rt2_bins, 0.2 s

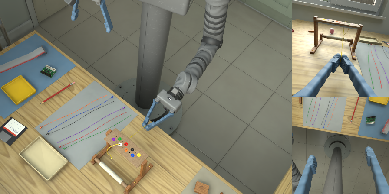R 400 -115 1137, 0 0 -100, 3 -100 0, 124. L 559 189 858, 94 -30 -18, -31 -95 0, 0. Camera 1122 346 1937, -53 -16 -83, -39 92 7

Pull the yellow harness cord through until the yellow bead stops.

0 128 128 128 128 128 128 0 100 137 126 128 128 128 255
